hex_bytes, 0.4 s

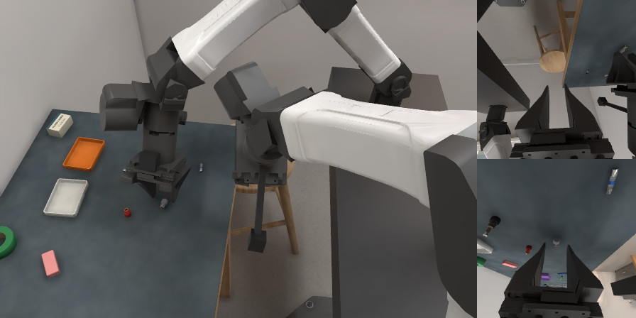R -134 646 461, -13 88 -46, 97 1 -24, 38. L 35 561 424, -2 83 55, -100 -2 0, 27. Camera 673, 1 76 65, 100 -1 0

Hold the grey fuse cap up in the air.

8457F38977F98028037E4800800800800800800A23
